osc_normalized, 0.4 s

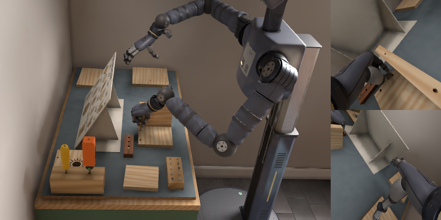R 540 -300 207, 0 0 -100, 91 42 0, 96, tips 15 -36 106, 21 129 107, 4 130 108, -12 131 105, -30 124 85. L 555 30 70, 2 -4 -100, -91 42 -4, 0, tips 15 -38 124, 17 -56 126, 6 -44 66, -10 -41 58, -21 -41 53. Base. Camera 641 1447 1093, -11 -83 -55, -99 8 8

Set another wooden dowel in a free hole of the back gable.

[0.000, 0.000, 0.000, 0.000, 0.000, 0.000, -1.00, 0.000, 0.000, 0.000, 0.000, 0.000, 0.000, 0.000, 0.000, 0.000, 0.000, 0.000, 0.000, 0.000, 0.000, 0.000, 0.001, -0.002, -0.016, 0.000, 0.000, 0.000, 0.99, 0.000, 0.000, 0.000, 0.000, 0.000, 0.000, 0.000, 0.000, 0.000, 0.000, 0.000, 0.000, 0.000, 0.000, 0.000, 0.000, 0.000, 0.000]
